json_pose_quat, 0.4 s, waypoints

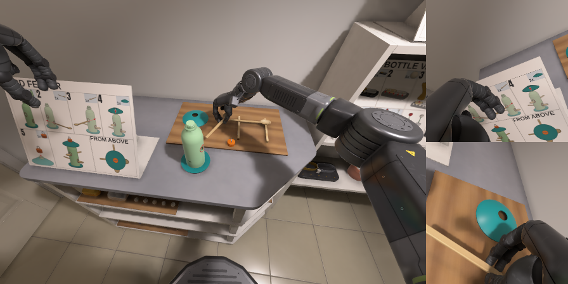R 649 -17 65, 0 0 -100, 55 84 0, 6, tips 15 36 125, 24 57 125, 7 57 125, -10 42 57, -22 41 53. L 399 330 344, 0 0 -100, -97 -26 0, 40, tips 15 -19 124, 24 -75 126, 7 -74 125, -10 -40 66, -21 -39 59. Base. Camera 143 4 506, 66 2 -75, 3 -100 0
{"right": {"position": [0.649, -0.017, 0.065], "rotation": [0.001, -0.284, -0.959, 0.000], "gripper": 0.006, "thumb": [0.015, 0.036, 0.125], "index": [0.024, 0.057, 0.125], "middle": [0.007, 0.057, 0.125], "ring": [-0.010, 0.042, 0.057], "little": [-0.022, 0.041, 0.053]}, "left": {"position": [0.399, 0.330, 0.344], "rotation": [0.002, -0.794, 0.608, 0.000], "gripper": 0.040, "thumb": [0.015, -0.019, 0.124], "index": [0.024, -0.075, 0.126], "middle": [0.007, -0.074, 0.125], "ring": [-0.010, -0.040, 0.066], "little": [-0.021, -0.039, 0.059]}, "base": [0.000, 0.000, 0.000]}

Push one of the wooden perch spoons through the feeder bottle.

{"right": {"position": [0.633, 0.012, 0.052], "rotation": [-0.003, -0.230, -0.973, 0.000], "gripper": 0.000, "thumb": [0.016, 0.044, 0.122], "index": [0.023, 0.053, 0.124], "middle": [0.006, 0.054, 0.123], "little": [-0.021, 0.041, 0.053]}, "left": {"middle": [0.007, -0.075, 0.125]}}
